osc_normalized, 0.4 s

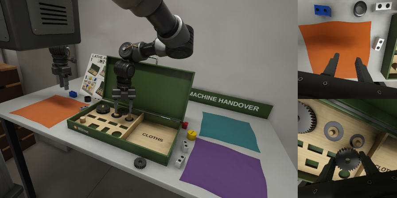R 400 -199 88, 0 0 -100, 44 -90 0, 60. L 453 172 131, 0 0 -100, -41 -91 0, 41. Base. Camera -266 -445 491, 89 16 -42, 22 -97 10

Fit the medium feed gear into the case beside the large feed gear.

[0.194, 0.212, -0.050, 0.005, -0.006, 0.089, 0.06, 0.000, 0.000, 0.000, 0.000, 0.000, 0.000, 0.25, 0.000, 0.000, 0.000]
